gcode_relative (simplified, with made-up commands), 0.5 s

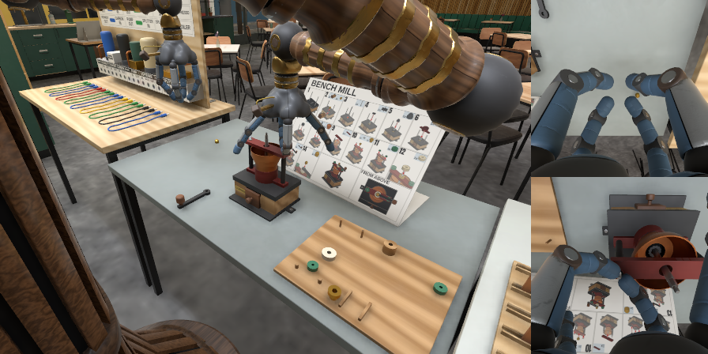R 521 -54 974, 0 0 -100, 70 71 0, 5, tips 0 -13 163, 131 0 169, 0 12 162, -132 0 168. L 501 391 1049, 0 0 -100, -71 71 0, 31, tips 0 25 179, 25 0 179, 0 -25 179, -25 0 178. Base. Camera -72 -517 1343, 64 57 -52, 67 -74 0

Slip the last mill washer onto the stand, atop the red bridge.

T1 G91 G1 X0.0 Y0.0 Z-3.8 A0.0 B0.0 C0.0 S1.8
T1 M100 (middle) 0.1 1.2 0.4
T2 G91 G1 X0.0 Y0.0 Z0.0 A0.0 B0.0 C0.0 S30.5
